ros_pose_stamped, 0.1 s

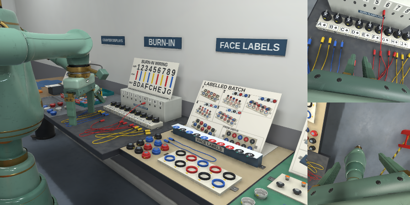R 284 -369 281, -1 1 -100, -54 -84 0, 110. L 450 312 135, 55 20 -81, 34 -94 0, 21. Base. Camera 228 -1131 528, 34 90 -28, 93 -36 -1
right_pose: {position: {x: 0.2836, y: -0.3689, z: 0.2808}, orientation: {x: -0.960, y: 0.279, z: 0.004, w: 0.002}}
right_gripper: {position: 0.1100}
left_pose: {position: {x: 0.4502, y: 0.3118, z: 0.1346}, orientation: {x: -0.937, y: -0.165, z: -0.303, w: 0.053}}
left_gripper: {position: 0.0206}
base: {forward: 0.0000, left: 0.0000, turn_left: 0.000}

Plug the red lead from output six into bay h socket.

right_pose: {position: {x: 0.2840, y: -0.3691, z: 0.2806}, orientation: {x: -0.960, y: 0.279, z: 0.004, w: 0.001}}
left_pose: {position: {x: 0.4403, y: 0.3120, z: 0.1333}, orientation: {x: -0.938, y: -0.169, z: -0.297, w: 0.051}}
base: {forward: -0.0001, left: 0.0000, turn_left: 0.000}
